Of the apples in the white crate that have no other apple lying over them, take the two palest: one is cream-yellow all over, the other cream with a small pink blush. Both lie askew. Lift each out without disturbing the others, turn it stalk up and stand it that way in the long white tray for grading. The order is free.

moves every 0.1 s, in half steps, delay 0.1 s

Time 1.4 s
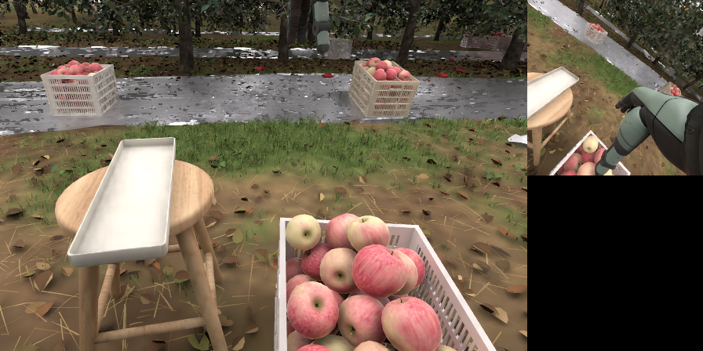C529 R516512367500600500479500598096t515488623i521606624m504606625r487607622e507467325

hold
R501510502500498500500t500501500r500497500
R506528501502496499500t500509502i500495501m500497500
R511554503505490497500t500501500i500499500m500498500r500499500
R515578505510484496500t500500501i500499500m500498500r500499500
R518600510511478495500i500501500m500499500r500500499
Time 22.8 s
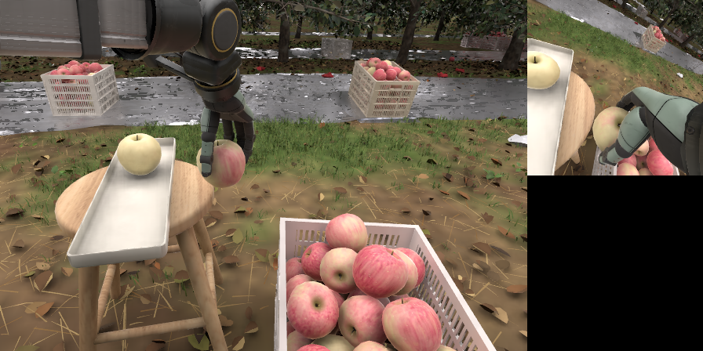C529 R478561368488598486531517594077t515501625i522593626m504594625r487589622e465503326

R375478489505476518500
R380488490503480517500
R392500490502482515500
R409514491503486512500t502519500i499488500m500493500
R430524494502488511500
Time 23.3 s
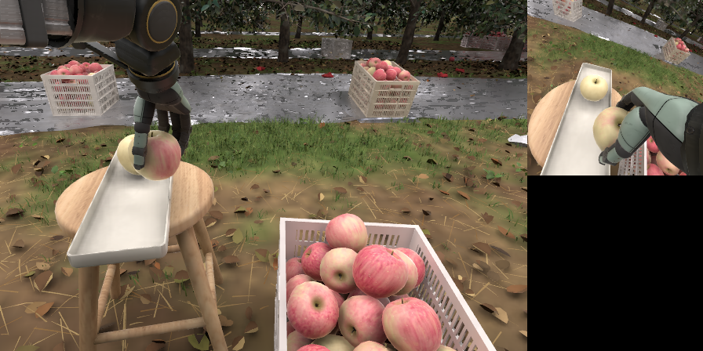C529 R452558365479597486513517598077t514501625i522593626m504594625r487589622e451503322

R455532495503492508500
R476532499
R490522499
R497510502499498503500
hold
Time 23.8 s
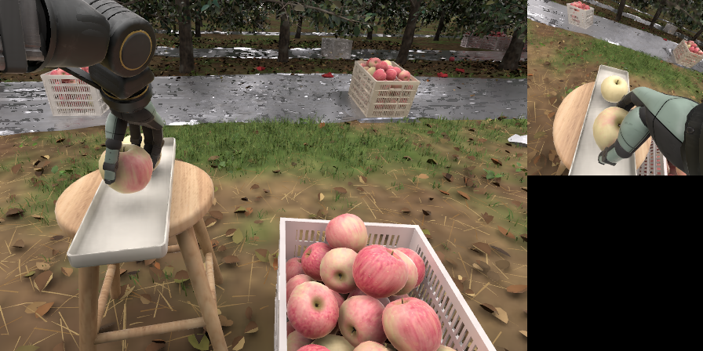C529 R444564364476596486508516598077t515501625i521593625m504594625r487589622e448508321

hold
R500498500500500500500
R500500500
R500512500499500498500
R500524500496500498500
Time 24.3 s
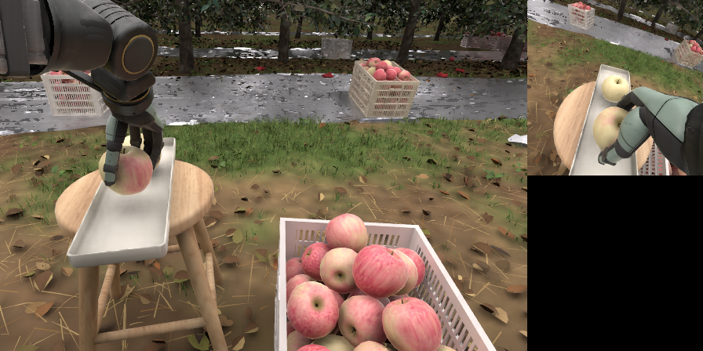C529 R444565364475596485507517598077t515501625i521593625m504594625r487589622e449508321

R500532500
R500532500
R500526500
R500520500
hold
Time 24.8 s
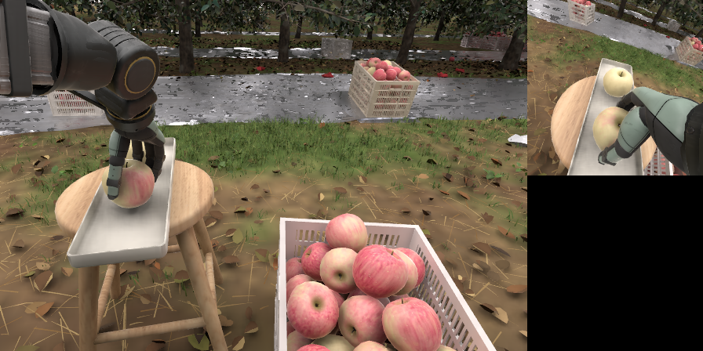C529 R444572364476596484507518598077t515501625i521593625m504594625r487589622e448513322

hold
Rt500519501i499488501
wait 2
R498502501t500509500i499494500m500496500
Rt500500499i500500499m500499500
Ri500501500m500501500r500501500
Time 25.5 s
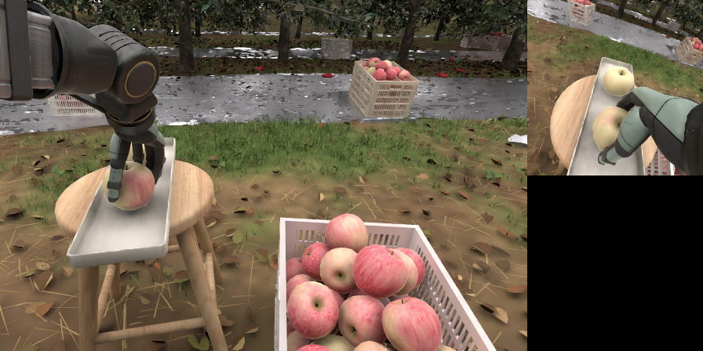C529 R444572364476596484507518598078t515500625i521593625m504594625r487589622e448513322

Rt500500501
Rt500500501i500501501m500501500r500502500
Rt500500501i500501500m500502500r500502500
Rt500496500i500505500m500505500r500506500
Rt500493499i500507500m500506500r500510500
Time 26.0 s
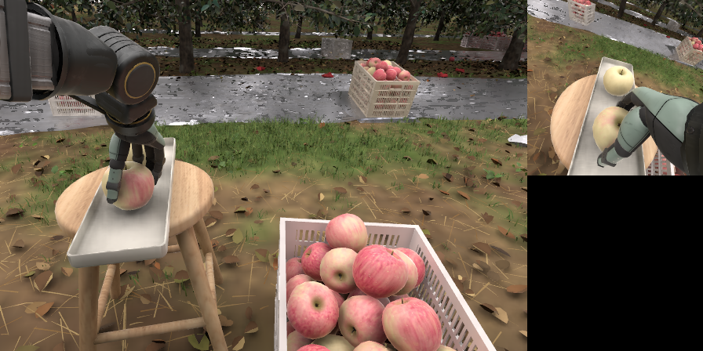C529 R444573364476596484507518598083t515498625i521595625m504596625r487591622e448513322

Rt500494499i500505500r500510500
Rt500498500
R504490502
R508476505
R511460507
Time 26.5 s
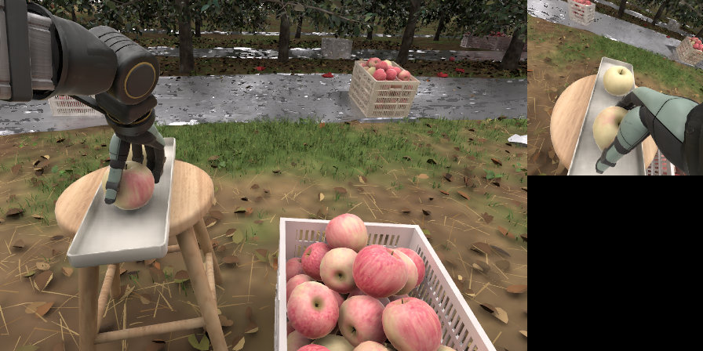C529 R444572364476596484507518598094t515492624i521601625m504601625r487602622e449512322

R514446510
R515428512
R517408513
R516398511
R514398510
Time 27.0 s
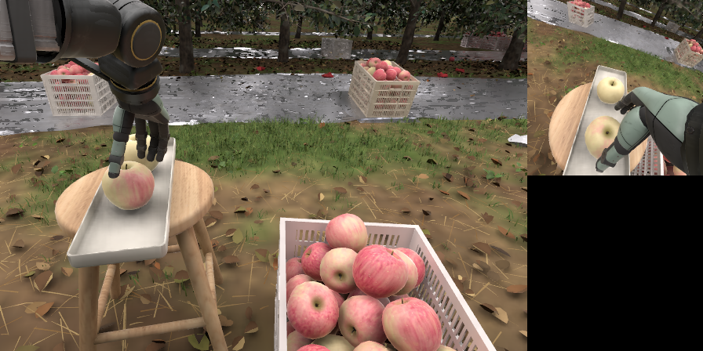C529 R447557366476596484507518598094t515492624i521601625m504601625r487602622e451500324

R511408507
R509420506
R509434506
R506448506
R505464504
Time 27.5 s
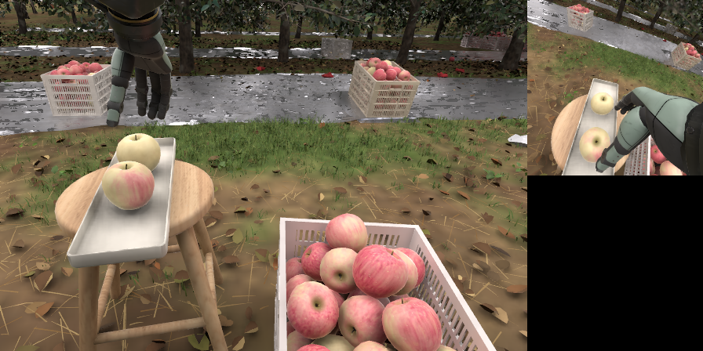C529 R449541368476596484508518598094t515492624i521601625m504601625r487602622e453489325

hold
hold
hold
hold
hold
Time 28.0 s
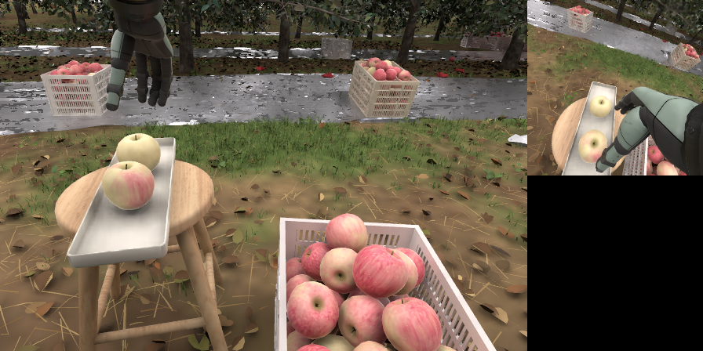C529 R450536368476596484508518598094t515492624i521601625m504601625r487602622e453485326

hold
R498500501
hold
hold
hold
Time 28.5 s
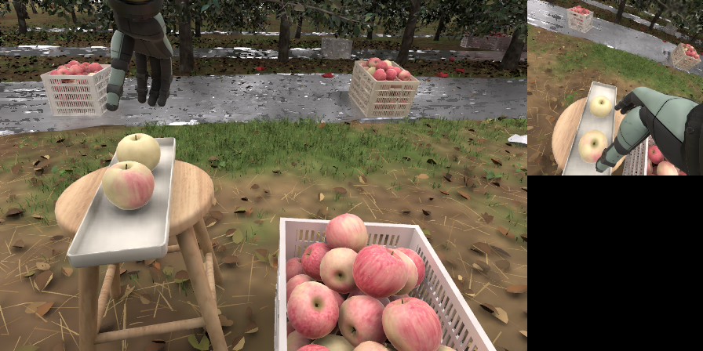C529 R450536368476596484508518598094t515492624i521601625m504601625r487602622e453485326

R501500502
done
